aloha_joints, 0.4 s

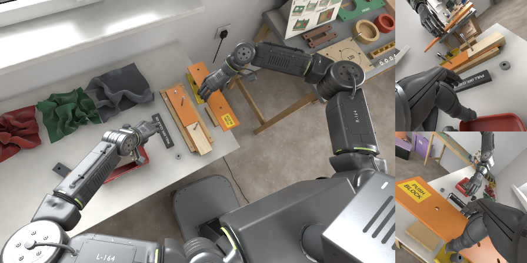R joints 88 31 -100 81 125 -61 -61, 512 -54 154, -8 -2 -100, -18 98 -1, 64, tips 13 0 105, 18 77 106, 3 76 105, -10 76 103, -23 74 92. L joints 92 66 -120 111 100 -29 -31, 449 221 78, -1 0 -100, -45 89 0, 66, tips 13 0 104, 18 -78 106, 3 -79 105, -11 -80 103, -23 -79 90. Torso joints 791. Base. Camera 244 231 866, 20 -23 -95, -36 -92 15
[1.611, 1.159, -2.102, 1.940, 1.747, -0.508, -0.535, 0.82, 0.013, 0.000, 0.104, 0.018, -0.078, 0.106, 0.003, -0.079, 0.105, -0.011, -0.080, 0.103, -0.023, -0.079, 0.090, 1.541, 0.543, -1.749, 1.415, 2.183, -1.069, -1.062, 0.80, 0.013, 0.000, 0.105, 0.018, 0.077, 0.106, 0.003, 0.076, 0.105, -0.010, 0.076, 0.103, -0.023, 0.074, 0.092, 0.791, 0.000, 0.000, 0.000]

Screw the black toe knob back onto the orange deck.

[1.495, 1.096, -1.942, 1.539, 2.154, -0.681, -1.036, 0.82, 0.013, 0.000, 0.104, 0.017, -0.078, 0.106, 0.003, -0.079, 0.105, -0.010, -0.079, 0.103, -0.024, -0.080, 0.090, 1.547, 0.340, -1.769, 1.402, 2.140, -0.952, -0.892, 0.61, 0.013, 0.035, 0.102, 0.017, 0.058, 0.105, 0.003, 0.066, 0.104, -0.010, 0.071, 0.103, -0.023, 0.074, 0.092, 0.791, 0.000, 0.000, 0.000]
